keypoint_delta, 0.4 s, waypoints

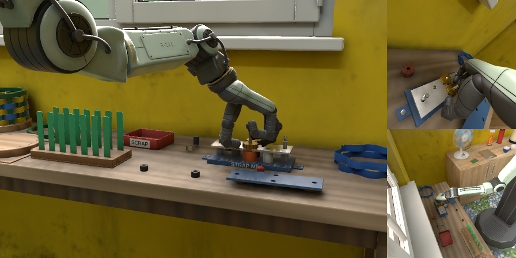R 128 264 923, 2 100 1, 98 -2 20, 27, tips 22 24 129, 22 88 131, 8 52 88, -13 49 78. Camera 304, 0 23 97, 100 0 0

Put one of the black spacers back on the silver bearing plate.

R500492500506500501494500499t500505500i501495500m500500501r500500501
